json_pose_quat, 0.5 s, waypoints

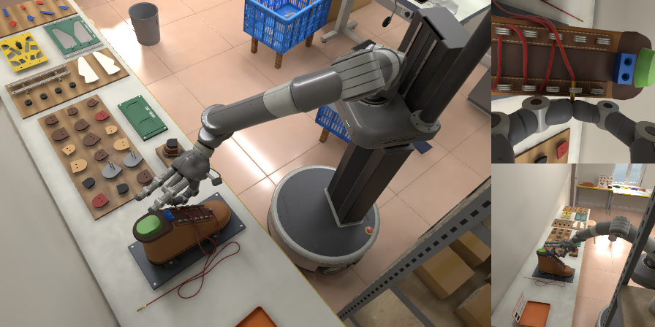R 762 247 182, 58 48 -65, 58 31 75, 0, tips 0 -12 157, 30 114 165, 0 8 160, -30 113 167. Base. Camera 701 771 1128, -16 -55 -82, -98 21 5
{"arm": {"position": [0.762, 0.247, 0.182], "rotation": [0.151, 0.441, 0.795, 0.388], "gripper": 0.000, "thumb": [0.000, -0.012, 0.157], "index": [0.030, 0.114, 0.165], "middle": [0.000, 0.008, 0.160], "ring": [-0.030, 0.113, 0.167]}, "base": [0.000, 0.000, 0.000]}

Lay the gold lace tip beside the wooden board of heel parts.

{"arm": {"position": [0.771, 0.221, 0.186], "rotation": [0.233, 0.479, 0.759, 0.373], "thumb": [0.000, -0.010, 0.157], "index": [0.030, 0.109, 0.168], "middle": [0.000, 0.005, 0.159], "ring": [-0.030, 0.116, 0.164]}, "base": [0.000, 0.000, -0.001]}
